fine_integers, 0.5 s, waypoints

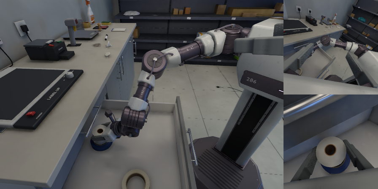R 654 -456 75, 42 -74 -53, -88 -48 -2, 74. L 450 -16 590, -22 -93 -29, -98 20 9, 104. Camera 785 51 666, -51 -62 -60, -77 64 -1
65414,-45619,7510,20574,-12323,11492,7438,45001,-1632,58973,12892,-14686,8457,10400

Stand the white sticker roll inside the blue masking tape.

65154,-45198,7094,21108,-11902,11488,6501,44989,-1605,58957,12888,-14690,8472,10400
